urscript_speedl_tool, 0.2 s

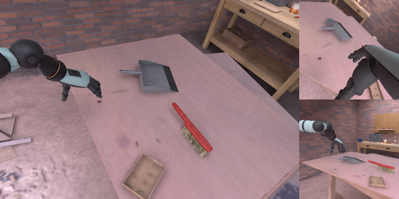R -184 513 476, 0 100 0, 86 0 52, 96, tips 15 -12 123, 26 105 124, 5 106 125, -16 106 122, -40 102 103. Base. Camera 1536, 11 72 68, 99 -15 0

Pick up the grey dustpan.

speedl(in_tool([0.000, 0.000, 0.000, 0.00, 0.00, 0.00]), a=5)
rq_move(0)
set_thumb([0.000, 0.000, 0.000])
set_index([0.000, 0.000, 0.000])
set_middle([0.000, 0.000, 0.000])
set_ring([0.000, 0.000, 0.000])
set_little([0.000, 0.000, 0.000])
set_base([0.011, 0.173, 0.00])
